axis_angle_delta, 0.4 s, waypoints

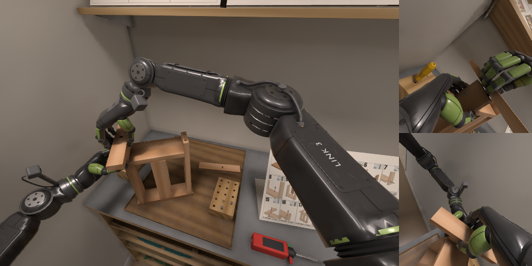R 503 131 323, 0 4 -100, -2 100 4, 34, tips 15 22 124, 22 71 125, 5 71 125, -12 71 122, -28 67 109. L 514 138 253, 0 -100 0, -100 0 -1, 53, tips 15 -14 124, 21 -82 125, 4 -82 125, -13 -82 121, -27 -77 109. Base. Head -13 38. Camera 107 -17 640, 77 -18 -61, -22 -98 0

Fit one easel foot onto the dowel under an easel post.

right position: 0.0 0.0 -0.8; rotation: -0.35 0.74 -0.57 0.6; gripper: 1.9; thumb: 0.2 4.0 -1.6; index: -0.2 -2.2 -0.7; middle: 0.0 -1.3 -0.5; ring: 0.0 -0.6 -0.2; little: 0.0 0.0 0.0
left position: 0.0 0.0 -0.1; rotation: 0.20 0.97 0.10 0.5; gripper: 3.8; thumb: 0.4 -5.2 -2.1; index: -0.1 3.0 -0.7; middle: 0.1 1.8 -0.4; ring: 0.0 0.8 0.0; little: 0.0 0.0 0.0
base: 0.0 0.0 0.0
